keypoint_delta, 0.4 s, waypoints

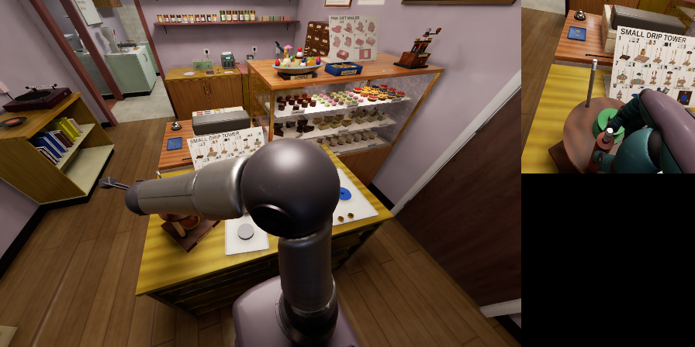R -340 488 364, -40 91 5, 9 -1 100, 8, tips 15 31 124, 16 62 125, 6 45 63, -10 43 56, -22 42 51. Base. Camera 774, 0 70 72, 100 0 0

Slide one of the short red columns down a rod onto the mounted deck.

R500502501500499490502499507t500493500i500508500m500499501r500499502l500500502 B500500500
